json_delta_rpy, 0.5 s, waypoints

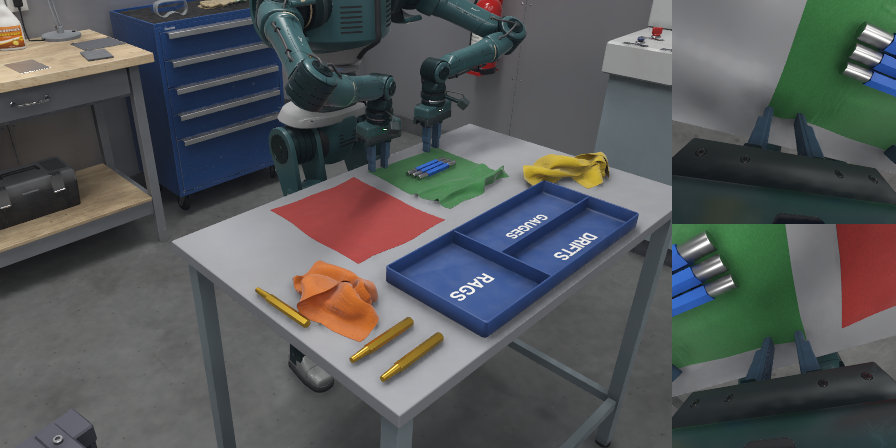R 236 -70 13, -2 1 -100, -12 -99 -1, 30. L 243 130 13, 1 0 -100, 9 -100 0, 31. Base. Camera 1262 -1114 665, -66 57 -49, 66 75 -2

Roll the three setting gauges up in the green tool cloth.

{"right": {"position": {"x": 0.2, "y": 1.6, "z": -3.1}, "rotation": {"roll": 0.1, "pitch": 0.2, "yaw": 0.0}, "grip": 0.22}, "left": {"position": {"x": -0.6, "y": -0.7, "z": -2.0}, "rotation": {"roll": -0.4, "pitch": 0.3, "yaw": 0.0}, "grip": 0.24}, "base": {"forward": -0.2, "left": 0.0, "turn_left": 0.0}}
